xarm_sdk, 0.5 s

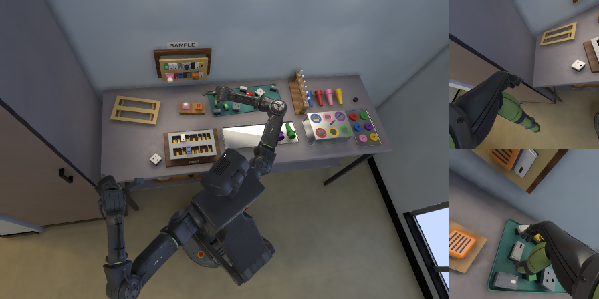R 540 -385 54, -1 -1 -100, 77 -64 0, 55, tips 15 12 124, 23 82 125, 6 82 125, -10 40 66, -21 39 60. L 302 357 305, 0 0 -100, -100 0 0, 96, tips 15 12 123, 21 -106 124, 4 -106 125, -13 -107 122, -28 -104 102. Base. Camera -131 301 1377, 26 -35 -90, -63 -77 11
right.set_servo_cartesian([540.3, -385.0, 54.3, 179.9, 0.7, 50.1])
right.set_gripper_position(491)
right.move_thumb(14.9, 11.5, 124.1)
right.move_index(23.3, 82.3, 125.3)
right.move_middle(5.9, 81.7, 125.0)
right.move_ring(-9.9, 40.0, 65.9)
right.move_little(-20.9, 39.4, 59.6)
left.set_servo_cartesian([302.5, 356.7, 305.4, 180.0, 0.0, -90.0])
left.set_gripper_position(850)
left.move_thumb(15.0, 12.0, 123.1)
left.move_index(21.1, -105.7, 124.2)
left.move_middle(4.0, -106.2, 125.3)
left.move_ring(-12.6, -106.9, 121.5)
left.move_little(-28.2, -104.4, 102.2)
base.move(0.0, 0.0, 0.0)

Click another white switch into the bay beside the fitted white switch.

right.set_servo_cartesian([540.2, -384.3, 43.9, 179.9, 0.6, 50.2])
right.set_gripper_position(490)
right.move_thumb(14.8, 11.1, 124.1)
right.move_index(23.3, 82.6, 125.3)
right.move_middle(5.8, 82.1, 125.0)
right.move_ring(-9.9, 39.9, 65.0)
right.move_little(-21.5, 39.4, 59.0)
left.set_servo_cartesian([302.5, 357.0, 305.3, 180.0, -0.1, -90.0])
base.move(-0.1, 0.0, 0.0)
